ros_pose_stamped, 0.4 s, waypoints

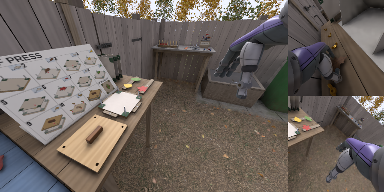R 482 -152 222, 0 0 -100, 100 0 0, 96, tips 15 -12 123, 21 106 124, 4 106 125, -13 107 122. L 478 658 5, -1 -3 -100, -99 15 1, 29, tips 16 -17 107, 16 -78 108, 6 -44 66, -10 -42 59. Base. Head 12 35. Camera 210 18 336, 80 17 -57, 21 -98 0
right_pose: {position: {x: 0.4816, y: -0.1518, z: 0.2221}, orientation: {x: -0.707, y: -0.707, z: 0.000, w: 0.000}}
right_gripper: {position: 0.0960}
right_thumb: {thumb_x: 0.0150, thumb_y: -0.0120, thumb_z: 0.1231}
right_index: {index_x: 0.0211, index_y: 0.1057, index_z: 0.1242}
right_middle: {middle_x: 0.0040, middle_y: 0.1063, middle_z: 0.1253}
right_ring: {ring_x: -0.0125, ring_y: 0.1067, ring_z: 0.1216}
left_pose: {position: {x: 0.4776, y: 0.6584, z: 0.0050}, orientation: {x: 0.651, y: -0.759, z: 0.007, w: 0.013}}
left_gripper: {position: 0.0289}
left_thumb: {thumb_x: 0.0159, thumb_y: -0.0171, thumb_z: 0.1070}
left_index: {index_x: 0.0159, index_y: -0.0775, index_z: 0.1077}
left_middle: {middle_x: 0.0062, middle_y: -0.0445, middle_z: 0.0664}
left_ring: {ring_x: -0.0099, ring_y: -0.0420, ring_z: 0.0593}
base: {forward: 0.0000, left: 0.0000, turn_left: 0.000}
head: {pan: 0.211, tilt: 0.611}

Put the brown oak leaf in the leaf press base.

right_pose: {position: {x: 0.4816, y: -0.1518, z: 0.2219}, orientation: {x: -0.707, y: -0.707, z: 0.000, w: 0.000}}
left_pose: {position: {x: 0.4668, y: 0.6568, z: 0.0294}, orientation: {x: 0.679, y: -0.734, z: 0.008, w: 0.013}}
left_gripper: {position: 0.0135}
left_thumb: {thumb_x: 0.0159, thumb_y: -0.0198, thumb_z: 0.1062}
left_index: {index_x: 0.0169, index_y: -0.0737, index_z: 0.1064}
left_middle: {middle_x: 0.0062, middle_y: -0.0441, middle_z: 0.0667}
left_ring: {ring_x: -0.0099, ring_y: -0.0416, ring_z: 0.0596}
